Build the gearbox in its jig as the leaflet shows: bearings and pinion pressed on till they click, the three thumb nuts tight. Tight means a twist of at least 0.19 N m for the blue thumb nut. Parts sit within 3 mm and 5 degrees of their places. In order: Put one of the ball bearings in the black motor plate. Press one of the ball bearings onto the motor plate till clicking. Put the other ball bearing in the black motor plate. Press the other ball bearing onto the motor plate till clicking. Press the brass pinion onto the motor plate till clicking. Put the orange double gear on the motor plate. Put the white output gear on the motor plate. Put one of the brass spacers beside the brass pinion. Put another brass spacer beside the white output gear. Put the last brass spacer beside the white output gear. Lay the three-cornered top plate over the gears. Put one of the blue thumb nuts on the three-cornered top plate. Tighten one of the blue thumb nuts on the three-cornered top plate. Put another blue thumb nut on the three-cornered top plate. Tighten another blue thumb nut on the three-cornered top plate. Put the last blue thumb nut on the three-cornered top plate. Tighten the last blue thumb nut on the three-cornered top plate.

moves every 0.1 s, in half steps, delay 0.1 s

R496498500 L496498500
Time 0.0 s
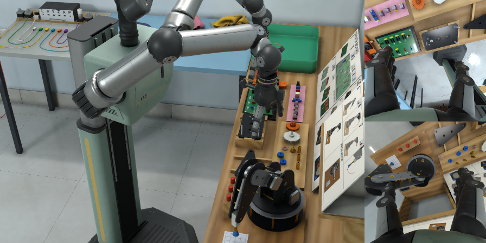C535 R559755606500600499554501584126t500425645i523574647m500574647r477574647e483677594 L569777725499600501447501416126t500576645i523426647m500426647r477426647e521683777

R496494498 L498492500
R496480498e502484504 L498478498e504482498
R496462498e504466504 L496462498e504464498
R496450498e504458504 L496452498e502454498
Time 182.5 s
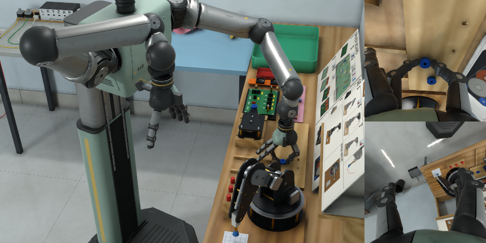C535 R482725560500600499554501584126t500425645i523574647m500574647r477574647e409650549 L586834655500600500598500478019t500519644i523403634m500482646r477405636e567728718

Li500507505r500506504
Li500507505r500504502
hold
Li500504503r500504502
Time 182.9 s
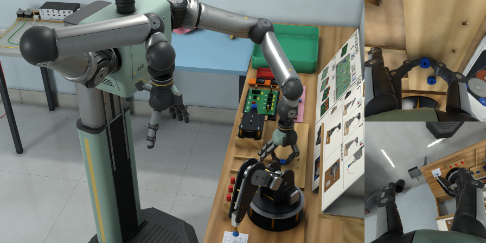C535 R482725560500600499554501584126t500425645i523574647m500574647r477574647e409650549 L586834655500600500598500478019t500519644i523411640m500482646r477412640e567728718

Li500502501r500507504
L498490502
L498480502498496500500i500499499r500506503
L493468511500474500500
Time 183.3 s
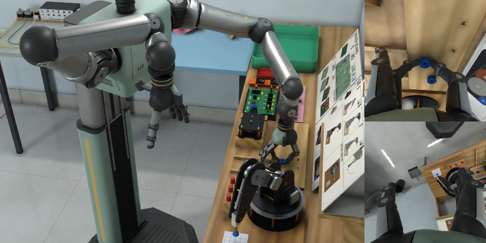C535 R482725560500600499554501584126t500425645i523574647m500574647r477574647e409650549 L586833655500600500598500479019t500519644i523416643m500482646r477417643e567728718

L484460524500446500500
L477462534500422502500r500503501
L474468539500408502500e498492542
L472470541500400502500e500482540
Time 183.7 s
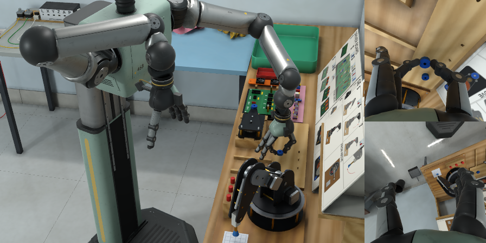C535 R482725560500600499554501584126t500425645i523574647m500574647r477574647e409650549 L582825660501600500597500524019t500519644i523416643m500482646r477421645e567726726

L474470541500400504500e501472536
L472470539500400504500e499474534
L472470539500400502500e497472536
L472472541502400504500e495476537
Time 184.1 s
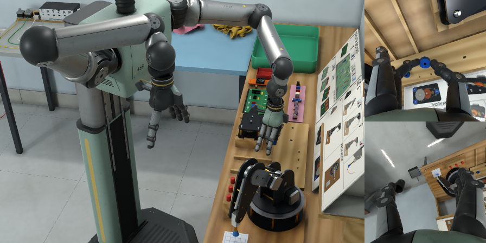C535 R482725560500600499554501584126t500425645i523574647m500574647r477574647e409651549 L576818670501600500545500589019t500519644i523416643m500482646r477423645e567719738

L474470541500400504500e493476537
L472470541500400502500e492476539
L472470541500400502500e488482543
L474472539500400502500e488484539
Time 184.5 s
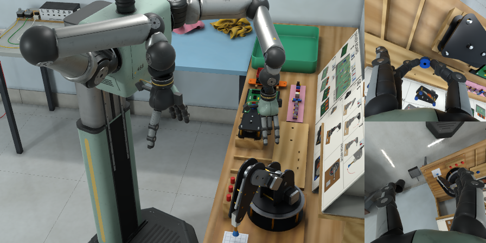C535 R482725560500600499554501584126t500425645i523574647m500574647r477574647e409651549 L570812679500600500471500596019t500519644i523416643m500482646r477423645e565715747

L474472539500402502500e488478537
L475474535500414502500e487480535
L481478528500430502500
L488488517500460502500
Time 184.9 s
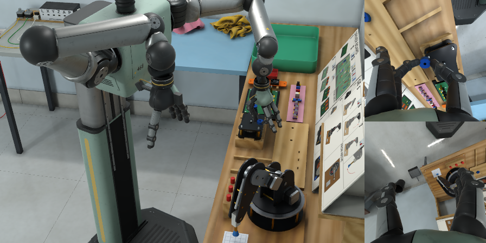C535 R482725560500600499554501584126t500425645i523574647m500574647r477574647e409651549 L566807685500600499422501563019t500519644i523416643m500482646r477423645e562711754

L495496507500486502500
hold
hold
hold
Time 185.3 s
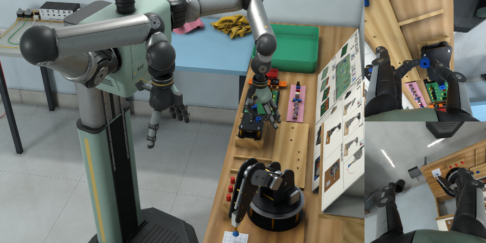C535 R482725560500600499554501584126t500425645i523574647m500574647r477574647e409651549 L565806687500600499415500553019t500519644i523416643m500482646r477423645e561711756

L498498500
R496498502
hold
L500500500
L500512504
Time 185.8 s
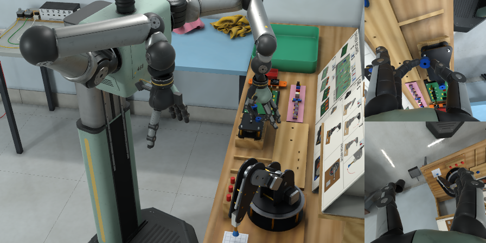C535 R482725560500600499554501584126t500425645i523574647m500574647r477574647e409651549 L565806687499600499415500553019t500519644i523416643m500482646r477423645e561711756

L501526508
L501532508
L501530506
L500522502
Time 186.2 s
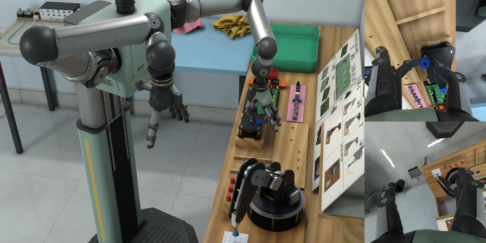C535 R482725560500600499554501584126t500425645i523574647m500574647r477574647e409651549 L565811688499600499415500553019t500519644i523416643m500482646r477423645e561713756

L498512502
L498506500
L498504500
hold
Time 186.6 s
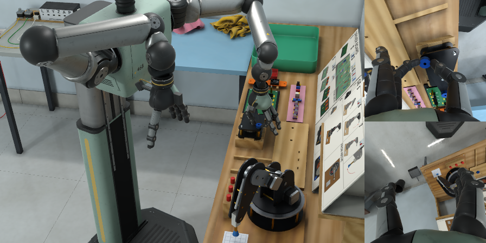C535 R482725560500600499554501584126t500425645i523574647m500574647r477574647e409651549 L566815688499600499416500553019t500519644i523416643m500482646r477423645e561714756

hold
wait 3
L496500502500546496500
L496500502497592492500
L496500502497606494500e498494504
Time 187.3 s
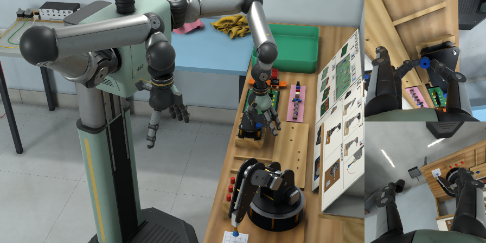C535 R482725560500600499554501584126t500425645i523574647m500574647r477574647e409651549 L565815688501600499431501572019t500519644i523416643m500482646r477423645e560714757

L498500504498606498500
L500500502500608498500
L500500502500608498500e504492496
L500500502500610498500
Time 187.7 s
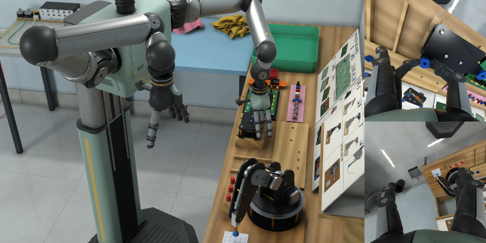C535 R482725560500600499554501584126t500425645i523574647m500574647r477574647e409651549 L565815688501600497495503600019t500519644i523416643m500482646r477423645e560713757

L500500502500608498500
L500500502500608498500e505492491
L500500500500608498500
L502500500500608498500
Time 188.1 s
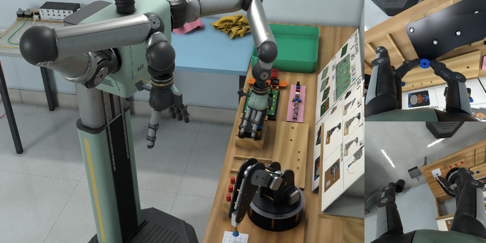C535 R482725560500600499554501584126t500425645i523574647m500574647r477574647e409651549 L566815689498600498570503571019t500519644i523416643m500482646r477423645e561711757

L502500500500608498500
L500500498500610498500e509490485
L500500498500608498500
L500500498500608498500
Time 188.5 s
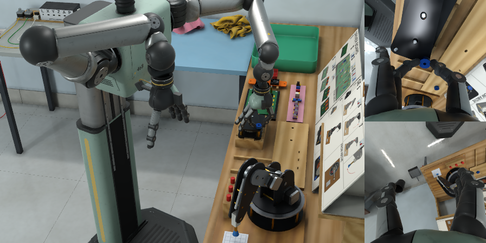C535 R481725560500600499554501584126t500425645i523574647m500574647r477574647e409651549 L566815689498600500600502497019t500519644i523416643m500482646r477423645e562710754

L500500498500608498500
L500502496500608498500e508490483
L498502496500608498500
L498500496498608498500
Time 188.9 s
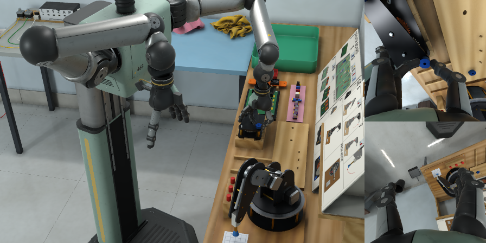C535 R482725560500600499554501584126t500425645i523574647m500574647r477574647e409651549 L566815688498600502565503424019t500518644i523416643m500482646r477423645e563708752

L498500496498608500500
L496500496500608498500e507488485
L496502496500608498500
L496500496498610498500
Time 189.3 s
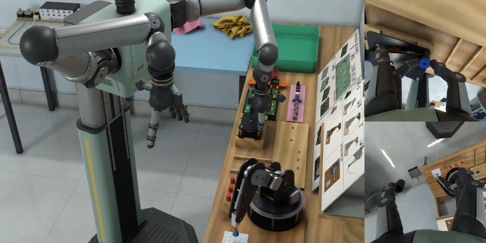C535 R482725560500600499554501584126t500425645i523574647m500574647r477574647e409651549 L566815688500600503479503402019t500518644i523416643m500482646r477423645e565706749

L494500497498610498500
L494502499498608498500e500490496
L494502499498600498500
L496500498500564498500
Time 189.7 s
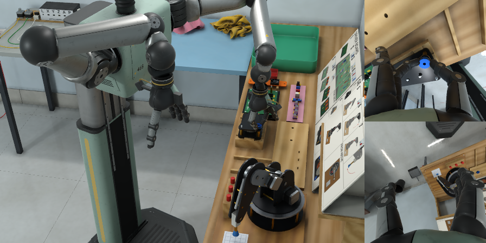C535 R482725560500600499554501584126t500425645i523574647m500574647r477574647e409651549 L566815688502600502420503441019t500518644i523416643m500482646r477423645e565704749

hold
hold
hold
Lt500493498i500498499m500512496
L496502498498496502500t500499500i500499500m500501500
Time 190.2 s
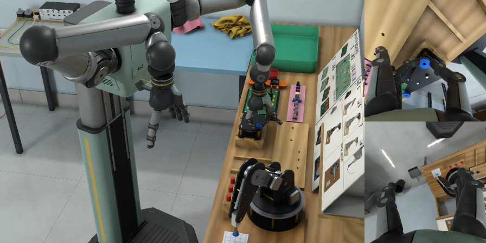C535 R482725560500600499554501584126t500425645i523574647m500574647r477574647e409650549 L566815688503600502406503466019t500518644i523416643m500482646r477423645e565704749

L496502498498498502500t500501500m500499500
L498500500500492500500
L500498502500452500500t500502500i500501500m500501500
L500498502500408502500t500502500i500499500m500500499r500498499
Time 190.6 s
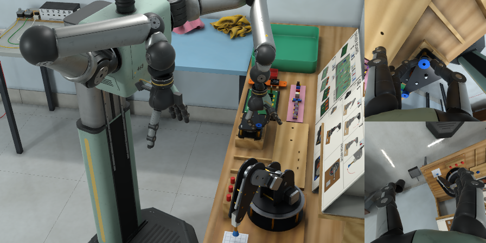C535 R482725560500600499554501584126t500425645i523574647m500574647r477574647e409650549 L566815688502600502409503458023t500519644i523415643m500479646r477423645e565704749

L498498504500388502500t500506500i500498499m500497500r500495498
L498496502500386502500t500505500i500499500m500497500e502502496
L500498500500384502500i500495497r500493497
L500498500502384502500i500492494m500499500r500487492
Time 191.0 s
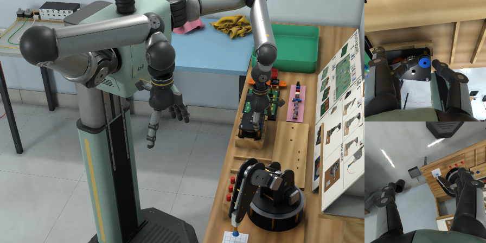C535 R482725560500600499554501584126t500425645i523574647m500574647r477574647e409651549 L566815688500600502470502405030t500524644i523414642m500477646r477418643e564705750

L498498502502384502500t500501500i500490492r500487492
L500498502500386500500t500501500i500493495r500488491
L498500502500384500500i500488490r500490492e497508506
L498498502500384502500i500489491m500499500r500492494
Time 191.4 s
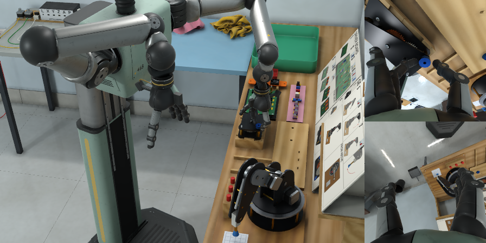C535 R482725560500600499554501584126t500425645i523574647m500574647r477574647e409651549 L566815688498600502554502416032t500525645i523407638m500476646r477405635e564708751

L498498502500384502500i500493494
L498500502500386502500i500494494
L498498500500386502500i500496496e497506506
L498498500500384502500
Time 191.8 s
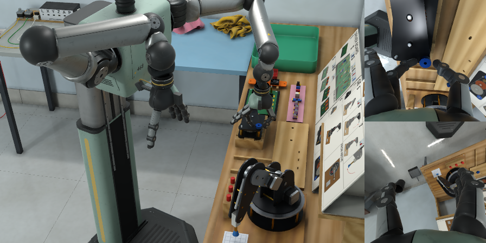C535 R482725560500600499554501584126t500425645i523574647m500574647r477574647e409650549 L566815688497600500599503489033t500526645i523401632m500475646r477398629e562710754

L496498502500384502500i500498498
L496498502500384502500e496504504
L498498500500386502500
L498500500500384502500i500498498
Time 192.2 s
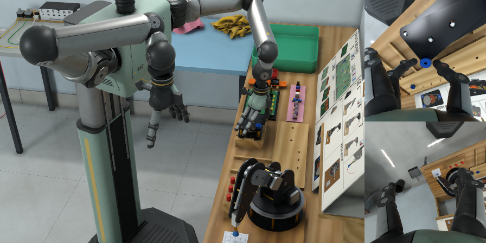C535 R482725560500600499554501584126t500425645i523574647m500574647r477574647e409650549 L566815688499600497564503577033t500526645i523402633m500475646r477398630e561711756

L498500502500384502500
L498498500500384502500i500495495e500506498
L498498498500384502500
L498498498500384502500i500494495
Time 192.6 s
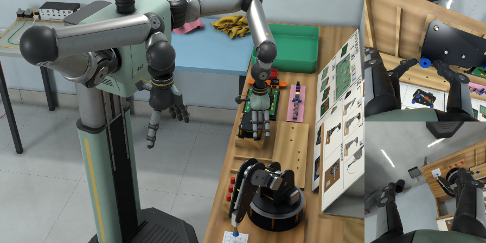C535 R482725560500600499554501584126t500425645i523574647m500574647r477574647e409651549 L566815688501600497491503600033t500526645i523403634m500475646r477398630e560713757

L498498500500386502500e503502492
L498498500500394502500i500497497
L498498500500432500500i500498498
hold
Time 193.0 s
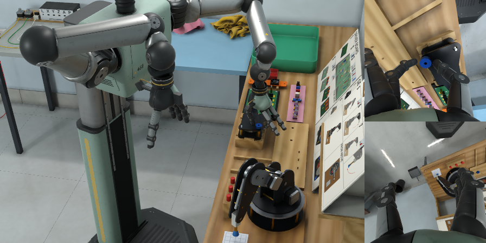C535 R482725560500600499554501584126t500425645i523574647m500574647r477574647e409651549 L566815688502600499421503561033t500526645i523399630m500475646r477398630e561714756

hold
L498498500500500500500i500499499
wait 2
Lt500499500m500501500
L500500502t500496500m500504500
Lt500492500m500508500
Lt500496500m500509500
